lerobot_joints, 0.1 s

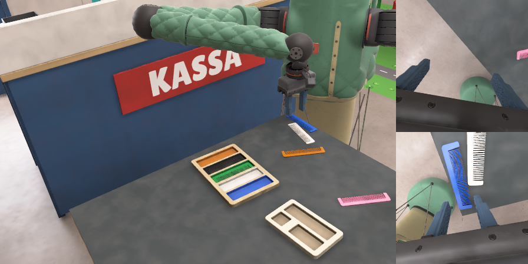R joints 109 35 -98 130 -77 82 -137, 530 -23 36, 0 0 -100, 77 -64 0, 43. L joints 112 57 -100 92 102 -97 35, 809 427 132, 0 0 -100, 0 -100 0, 110. Torso joints 461. Camera 1636 174 685, -75 -38 -54, -39 92 -10
{"right_j1.pos": 109.0, "right_j2.pos": 35.0, "right_j3.pos": -98.2, "right_j4.pos": 130.0, "right_j5.pos": -76.6, "right_j6.pos": 82.2, "right_j7.pos": -137.4, "right_grip.pos": 39, "left_j1.pos": 111.6, "left_j2.pos": 57.3, "left_j3.pos": -100.0, "left_j4.pos": 92.4, "left_j5.pos": 101.7, "left_j6.pos": -97.5, "left_j7.pos": 34.9, "left_grip.pos": 100, "t1.pos": 461.4}

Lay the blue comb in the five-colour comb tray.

{"right_j1.pos": 108.4, "right_j2.pos": 35.0, "right_j3.pos": -99.6, "right_j4.pos": 130.8, "right_j5.pos": -78.3, "right_j6.pos": 81.0, "right_j7.pos": -136.8, "right_grip.pos": 39, "left_j1.pos": 111.6, "left_j2.pos": 57.3, "left_j3.pos": -100.1, "left_j4.pos": 92.5, "left_j5.pos": 101.6, "left_j6.pos": -97.4, "left_j7.pos": 34.9, "left_grip.pos": 100, "t1.pos": 462.3}
